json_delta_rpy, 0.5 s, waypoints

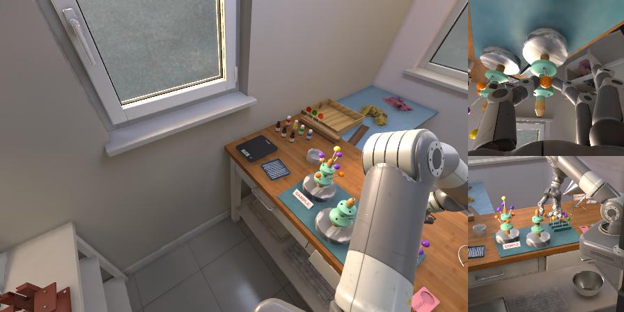R 572 -120 180, 1 58 -81, -100 -3 -3, 20, tips 0 -23 175, 30 94 177, 0 20 177, -30 103 173. Base. Camera 15 188 872, 66 28 -70, 39 -92 0

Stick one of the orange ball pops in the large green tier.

{"arm": {"position": {"x": 0.7, "y": 5.4, "z": -11.4}, "rotation": {"roll": 1.8, "pitch": -0.3, "yaw": 0.0}, "grip": 0.03, "thumb": {"thumb_x": 0.0, "thumb_y": 4.3, "thumb_z": -0.9}, "index": {"index_x": 0.0, "index_y": 1.1, "index_z": -0.5}, "middle": {"middle_x": 0.0, "middle_y": -7.9, "middle_z": -2.0}, "ring": {"ring_x": 0.0, "ring_y": 4.9, "ring_z": -3.3}}}
